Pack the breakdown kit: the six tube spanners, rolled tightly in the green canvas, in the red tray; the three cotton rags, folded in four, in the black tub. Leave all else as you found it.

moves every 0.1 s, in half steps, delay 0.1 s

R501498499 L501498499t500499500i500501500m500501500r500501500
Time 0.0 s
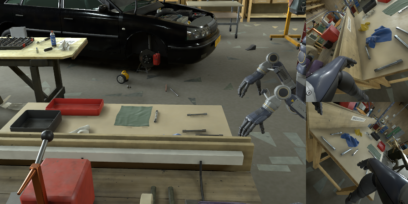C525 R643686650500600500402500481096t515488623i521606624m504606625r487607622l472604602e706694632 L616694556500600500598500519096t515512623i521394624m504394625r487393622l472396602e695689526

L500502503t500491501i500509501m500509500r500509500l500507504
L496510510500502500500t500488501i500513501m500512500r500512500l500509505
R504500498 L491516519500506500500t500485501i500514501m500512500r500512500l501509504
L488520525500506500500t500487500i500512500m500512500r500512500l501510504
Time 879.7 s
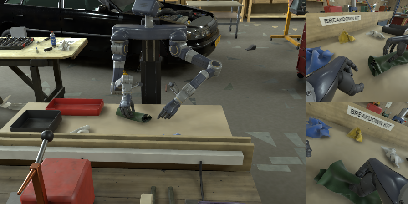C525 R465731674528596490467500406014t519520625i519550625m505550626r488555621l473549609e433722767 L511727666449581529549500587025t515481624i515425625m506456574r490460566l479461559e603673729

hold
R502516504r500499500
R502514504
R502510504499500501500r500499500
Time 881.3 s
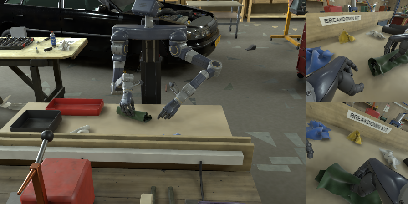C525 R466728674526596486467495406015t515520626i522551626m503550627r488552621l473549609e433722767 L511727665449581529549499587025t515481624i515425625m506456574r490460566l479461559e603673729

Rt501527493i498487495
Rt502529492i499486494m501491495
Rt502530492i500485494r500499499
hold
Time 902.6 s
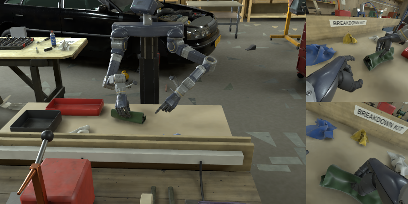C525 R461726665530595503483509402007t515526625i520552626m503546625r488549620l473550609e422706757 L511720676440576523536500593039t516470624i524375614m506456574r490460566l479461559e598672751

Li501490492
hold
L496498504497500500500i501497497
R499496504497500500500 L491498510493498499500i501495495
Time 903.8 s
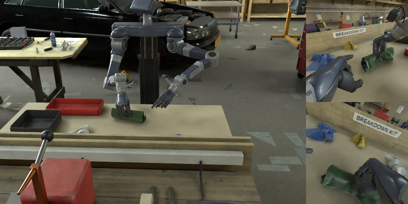C525 R461724668529596493483498402007t515526625i520552626m503546625r488549620l473550609e422710762 L503720684443582498529523593043t516470624i525366607m506456574r490460566l479461559e603667755

R499494510490498502500 L480498522481492496500
R499494510490500502500 L478500521479492497500
R499494510492500500500 L474502517477494495500
R499494510492500500500 L471506514480494495500
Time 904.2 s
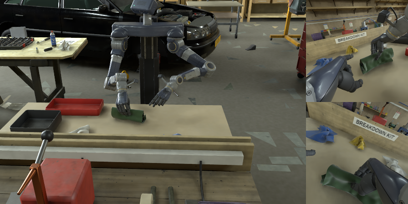C525 R461724669528595487484491402007t515526625i520552626m503546625r488549620l473550609e422712766 L498720688445582482525536590043t516470624i525366607m506456574r490460566l479461559e597691766

R499494510490500502500 L468508511481492496500
R500496511490498502500 L466512507483492498500
R500494511492498500500 L466512504483492498500
R499494510492500500500 L466514501483494498500
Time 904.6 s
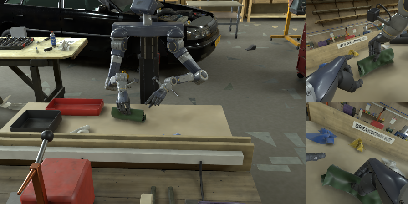C525 R461723671527594481485485402008t515526625i520552626m503546625r488549620l473550609e423715771 L492722688448580468521547586043t516470624i525366607m506456574r490460566l479461559e584707776

R500494508490500502500 L467514500484494496500
R500496508492500503500 L467514500484494496500
R500494511493498502500 L467514500483492498500
R500494511492498500500 L467514500484494499500
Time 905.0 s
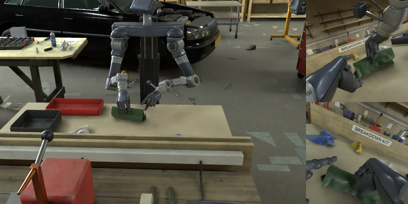C525 R461723672526593475485478403008t515526625i520552626m503545625r488549620l473550609e424717775 L485726687452576457518557580043t516470624i525366607m506456574r490460566l479461559e570717784

R500494508492500500500 L469512501484494499500
R502496507493500502500 L476510502487494499500
R500496506494500500500 L483508504493496499500
R500496506497500500500 L490504502496498499500
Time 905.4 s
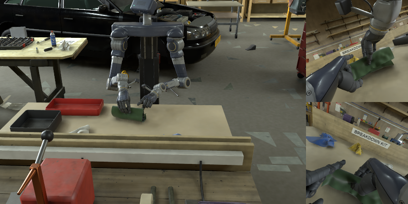C525 R461722673525592470486473405008t515526625i520552626m503545625r488549620l473550609e425718778 L479728687454573449515563576043t516470624i525366607m506456574r490460566l479461559e557722792

hold
hold
hold
hold
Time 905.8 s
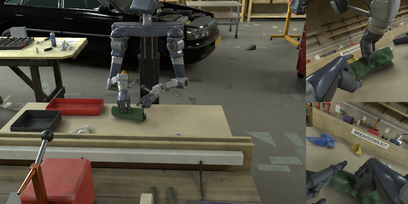C525 R461722673525592470486473405008t515526625i520552626m503545625r488549620l473550609e425718779 L478728687455572448515564575043t516470624i525366607m506456574r490460566l479461559e555722792

L502498504
L503498506
hold
hold
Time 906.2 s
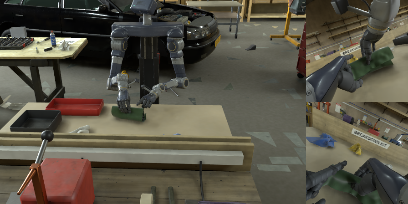C525 R461722673525592470486473405007t515526625i520552626m503545625r488549620l473550609e425718779 L479728687455572448515564575043t516470624i525366607m506456574r490460566l479461559e555722793

hold
hold
hold
hold
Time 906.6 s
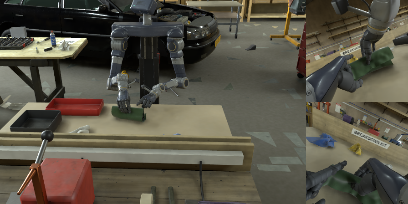C525 R461722673525592470486473405007t515526625i520552626m503545625r488549620l473550609e425718779 L479728687455572448515564575043t516470624i525366607m506456574r490460566l479461559e556722793

hold
hold
hold
hold
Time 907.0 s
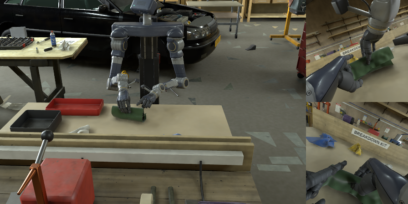C525 R461722673525592470486473405007t515526625i520552626m503545625r488549620l473550609e425718779 L479728687455572448515564575043t516470624i525366607m506456574r490460566l479461559e556722793

hold
hold
hold
hold
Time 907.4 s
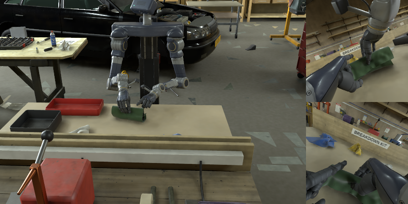C525 R461722673525592470486473405007t515526625i520552626m503545625r488549620l473550609e425718779 L479728687455572448515564575043t516470624i525365607m506456574r490460566l479461559e556722793

hold
hold
hold
hold
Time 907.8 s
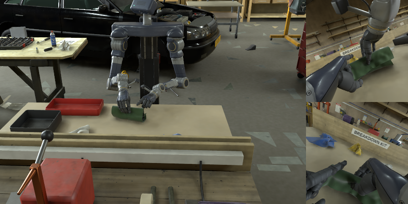C525 R461722673525592470486473405007t515526625i520552626m503545625r488549620l473550609e425718779 L479728687455572448515564575044t516470624i525365607m506456574r490460566l479461559e556722793

hold
hold
hold
hold
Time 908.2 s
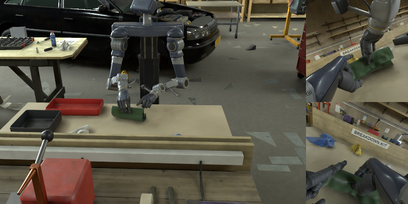C525 R461722673525592470486473405007t515526625i520552626m503545625r488549620l473550609e425718779 L479728687455572448515564575044t516470624i525365607m506456574r490460566l479461559e556722793

hold
hold
hold
hold
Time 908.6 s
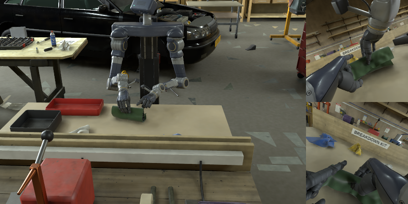C525 R461722673525592470486473405007t515526625i520552626m503545625r488549620l473550609e425718779 L479728687455572448515564575044t516470624i525365607m506456574r490460566l479461559e556722793

hold
hold
hold
hold
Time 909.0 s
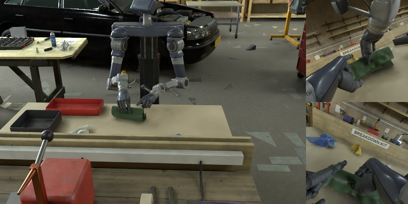C525 R461722673525592470486473405007t515526625i520552626m503545625r488549620l473550609e425718779 L479728687455572448515564575044t516470624i525365607m506456574r490460566l479461559e556722793

hold
hold
hold
hold
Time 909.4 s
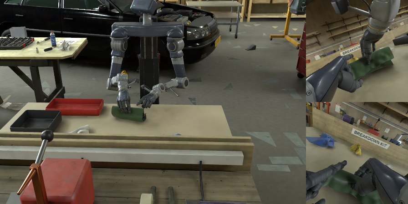C525 R461722673525592470486473405007t515526625i520552626m503545625r488549620l473550609e425718779 L479728687455572448515564575044t516470624i525365606m506456574r490460566l479461559e556722793

hold
hold
hold
hold
hold
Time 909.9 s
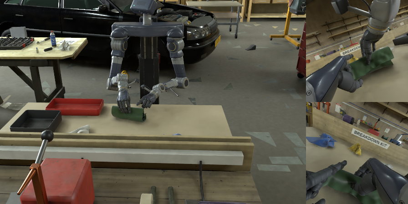C525 R461722673525592470486473405007t515526625i520552626m503545625r488549620l473550609e425718779 L479728687455572448515564575044t516470624i525365606m506456574r490460566l479461559e556722793

hold
hold
hold
hold
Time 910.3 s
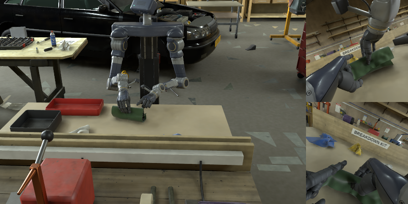C525 R461722673525592470486473405007t515526625i520552626m503545625r488549620l473550609e425718779 L479728687455572448515564575044t516470624i525365606m506456574r490460566l479461559e556722793

hold
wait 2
Li500498498
hold
hold
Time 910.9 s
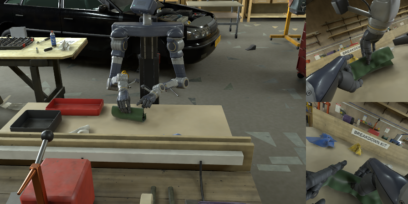C525 R461722673525592470486473405007t515526625i520552626m503545625r488549620l473550609e425718779 L479728687455572448515564575044t516470624i525365606m506456574r490460566l479461559e556722793

L502496504497500500500e504500501
R500494503 L500492508496500502500
R500492503 L502490513494500500500
R500490503 L501488514493500502500
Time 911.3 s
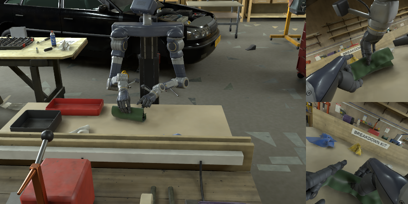C525 R461722673525592470486473405007t515526625i520552626m503545625r488549620l473550609e425718779 L479727688454571446515566574044t516470624i525365606m506456574r490460566l479461559e555722794

R499490504 L502486513493500502500
R499492504 L500488511496500502500
R500494503 L499492510496500502500
L500494508
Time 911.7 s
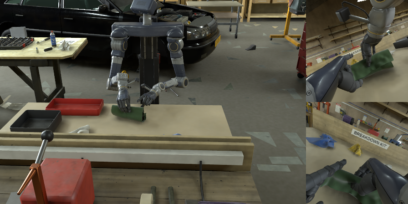C525 R461721674525592470486473405007t515526625i520552626m503545625r488549620l473550609e424718778 L479724690454568443514569571044t516470624i525365606m506456574r490460566l479461559e555722797

R500494503
hold
hold
hold
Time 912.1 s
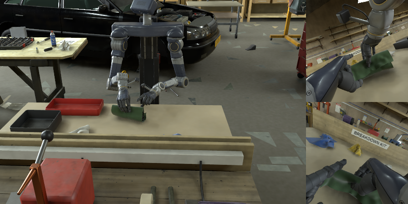C525 R461721674525592470486473405007t515526625i520552626m503545625r488549620l473550609e424718778 L479724690453568443514569571044t516470624i525365606m506456574r490460566l479461559e555722797

Lm499505500r500504501l501503501
Lm499501505r499500506l500500506
Lm499497508r499499508l500499507
Lm500497508r499498508l498499507
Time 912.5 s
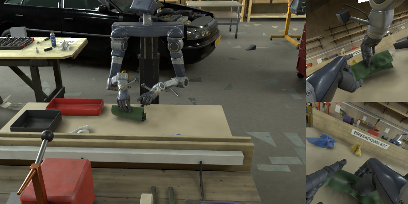C525 R461721674525592470486473405007t515526625i520552626m503545625r488549620l473550609e424718778 L479724690453568443514569571043t516470624i525364606m505458579r490461572l479462565e555722797

Lm500496508r499497508l498498507
Lm500496508r499497508l499498507
Lm500495508r499496508l499497507
Lm500494508r500495508l499496507
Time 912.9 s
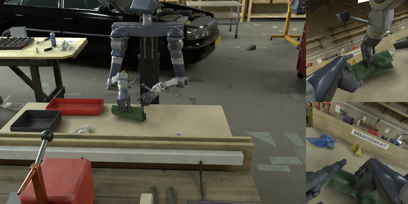C525 R461721674525592470486473405007t515526625i520552626m503545625r488549620l473550609e424718778 L479724690453568443514569571046t516470624i525364606m505452589r488457582l477459574e556722797

Lm500494508r500495508l500496507
Lm500493508r500494508l500495506
Li500499499m500492507r500493507l500494506
Lm500492507r500493507l500494506
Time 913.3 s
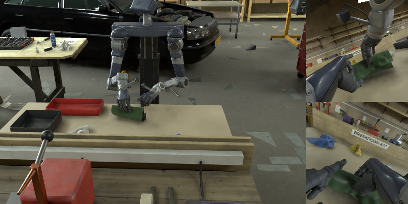C525 R461721674525592470486473405007t515526625i520552626m503545625r488549620l473550609e424718778 L479724690453568443514569571050t516470624i525364606m505444600r488450593l477453582e556722797

Lm500491507r500492507l499494506
Lm500491506r500492506l500493505
Lm500490506r500491506l499492505
Lm500489505r499490505l500492505
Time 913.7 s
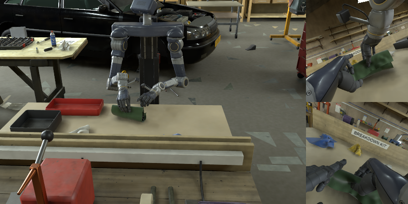C525 R461721674525592470486473405008t515526625i520552626m503545625r488549620l473550609e424718778 L479724690453568443514569571056t516470624i525364606m505432608r488440601l476444590e555722797

Lm500489504r499490505l499492504
Lm499488504r499490504l499491504
Lm499488503r500489504l499491503
Lm500488502r500489503l499490502
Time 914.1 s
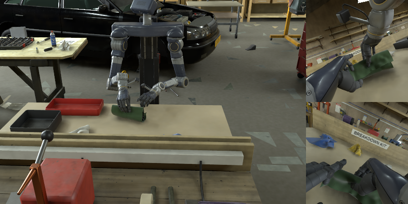C525 R461721674525592470486473405008t515526625i520552626m503545625r488549620l473550609e424718778 L479724690453568443514569571064t516470624i525364606m504417614r487426607l475433595e555722797

Lm500487502r499488502l498490502
Lm500487501r499488502l498490501
Lm500487500r499488501l498490501
Lm500487499r499488500l498490500
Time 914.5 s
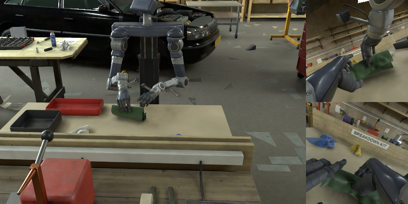C525 R461721674525592470486473405008t515526625i520552626m503545625r488549620l473550609e424718778 L479724690453568443514569571072t516470624i525364606m505400616r487411610l473420597e555722797

Lm500490499r499488500l498490499
Lm500492500r500491500l498491499
Lm500495501r500493500l499494500
Lm500496501r500495501l499496500
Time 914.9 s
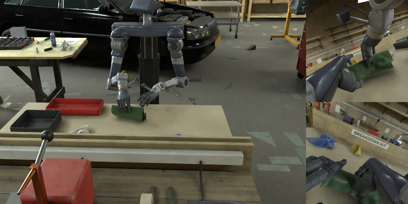C525 R461721674525592470486473405008t515526625i520552626m503545625r488549620l473550609e424718778 L479724690453568443514569571078t516470624i525364606m504388615r486398610l470409597e555722797

Lm500496501r500496501l500496501
Lm500495501r500496501l500496500
Lm500495501r500496501l500496500
Lm500495500r500495501l499496500
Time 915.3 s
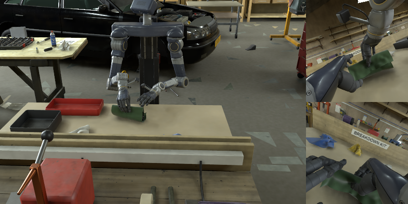C525 R461721674525592470486473405008t515526625i520552626m503545625r488549620l473550609e424718778 L479724690453568443514569571081t516470624i525364606m504382617r486392612l470404597e555722797

Lm500495500r499495500
Lm500495500r499495500l499497500
Lm500495500r499495500l499497500
Lm500495500r500496500l499497500
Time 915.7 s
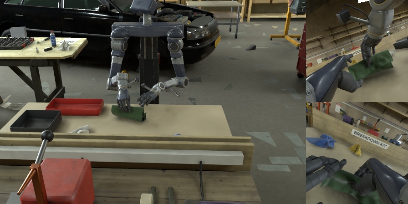C525 R461721674525592470486473405008t515526625i520552626m503545625r488549620l473550609e424718778 L479724690453568443514569571085t516470624i525364606m504376617r485385612l468399597e555722797

Lm500495499r500495500l499497500
Lm500495499r500495499l499496499
Lm500495499r500495499l500496499
Lm500495499r500495499l500496499
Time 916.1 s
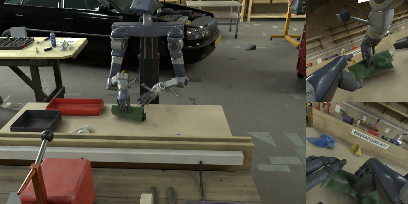C525 R461721674525592470486473405008t515526625i520552626m503545625r488549620l473550609e424718778 L479724690453568443514569571088t516470624i525364606m504369616r485379611l467394596e555722797

Lt500499500m500495499r500496499l499497499
Lm500495498r500496499l499497499
Lm500495498r499496498l499497499
Lm500495497r499496498l499497499
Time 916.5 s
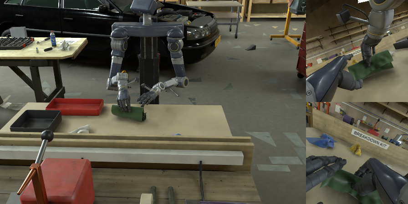C525 R461721674525592470486473405008t515526625i520552626m503545625r488549620l473550609e424718778 L479724690453568443514569571091t516469624i525364606m504362613r484373610l466390595e555722797

Lt500501500m500495497r500496498l499497499
L500502503t500502500m500496497r500497499l499497498
L500506500497500500500m500496498r500497499l499497498
L499508499r500497499l499497498
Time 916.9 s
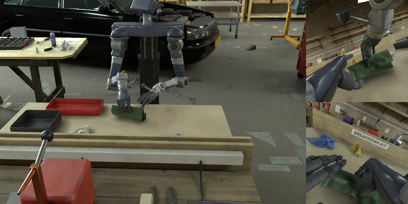C525 R461721674525592470486473405008t515526625i520552626m503545625r488549620l473550609e424718778 L478725690453567442514570570095t516471624i525364606m504356610r484368608l465386593e555722797

L500508497t500501501m500497499r500497498
L500508497t503501501r500496498l500498499
L501510499t504502501m500499499r500496498l500498499
L500510500t503503501r499497498l500498498
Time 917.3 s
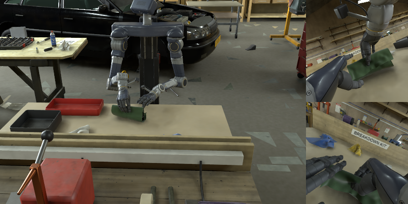C525 R461721674525592470486473405008t515526625i520552626m503545625r488549620l473550609e424718778 L478727688453567442514570570096t518473625i525364606m504353609r484363605l464383591e553723798

L499508499t503504501r499498498l499497498
L500508497497500500500t503504501
L498508496t502505501r500499499l499498499
L501508496t500506501
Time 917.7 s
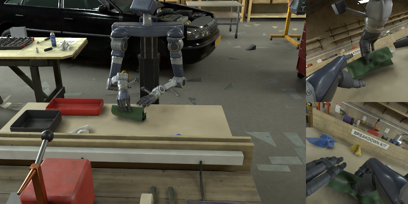C525 R461721674525592470486473405008t515526625i520552626m503545625r488549620l473550609e424718778 L478729687453566441514571569096t522478627i525364606m504353608r483361603l463379589e550723798

L500508497t498507501l500499498
L503504494t496506500
L501506493t494504500l499498497
L500510492t492503499l499497496
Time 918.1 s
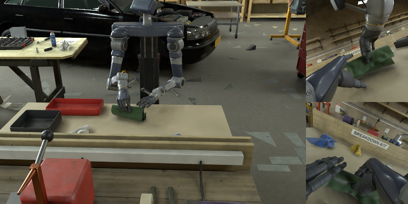C525 R461721674525592470486473405008t515526625i520552626m503545625r488549620l473550609e424718778 L478729685453566441514571569096t521481628i525364606m504353608r483361603l464380590e549723798

L502500504500500500500t494504499
L505498507
hold
Lt499504500
